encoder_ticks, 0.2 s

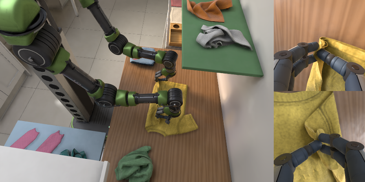R joints -3 23 79 -7 -92 -166, 564 -204 847, -47 4 -88, -86 22 47, 0, tips 0 -4 141, 12 7 144, -12 7 144. L joints -18 22 79 -6 -91 -162, 535 72 836, -47 4 -88, 88 3 -47, 0, tips 0 4 141, 12 -9 145, -12 -7 145. Torso joints 626. Base. Camera 479 -593 1766, -7 51 -86, 99 14 0
2017,2315,2952,1968,1000,154,0,0,-4,141,12,7,144,-12,7,144,1844,2301,2951,1974,1013,199,0,0,4,141,12,-9,145,-12,-7,145,626,0,0,2048

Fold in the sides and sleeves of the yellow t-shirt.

2020,2333,2907,1972,1014,154,0,0,8,134,12,-6,138,-12,-6,138,1846,2315,2926,1976,1011,198,0,0,-10,133,12,5,138,-12,6,139,626,0,0,2048
